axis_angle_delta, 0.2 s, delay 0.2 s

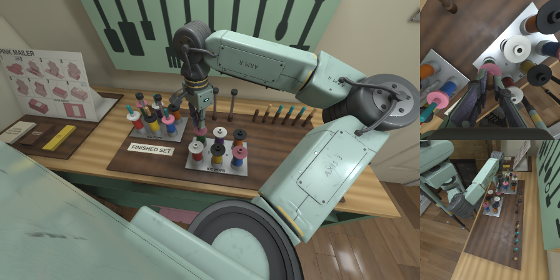R 528 222 159, 0 0 -100, -45 -89 0, 11. Base. Head 26 52. Camera 223 33 515, 55 27 -79, 44 -90 0

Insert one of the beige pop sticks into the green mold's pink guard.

position: 0.1 0.0 -0.2; rotation: -0.19 -0.97 -0.13 0.1; gripper: 2.6
